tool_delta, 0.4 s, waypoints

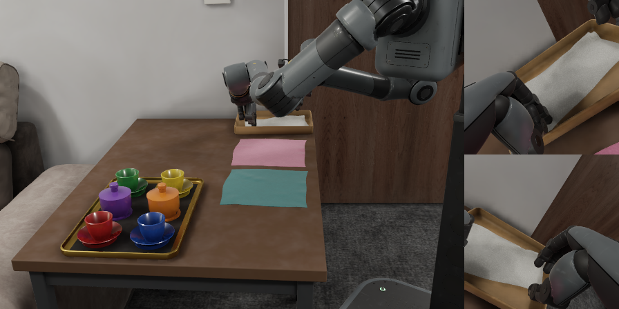R 191 488 1593, -13 99 8, 11 -6 99, 26, tips 17 25 123, 25 68 125, 6 68 125, -13 40 67. L 42 565 1599, 10 99 -4, -11 -3 -99, 0, tips 23 -43 81, 24 -47 124, 6 -44 75, -13 -40 67. Base. Camera 584, -2 38 92, 100 4 0

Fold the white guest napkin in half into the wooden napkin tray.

R500500500500500500499t500500500i500500500m500501500r500500500 L496490501t500499500i500499501m500500500r500500500 B500500500
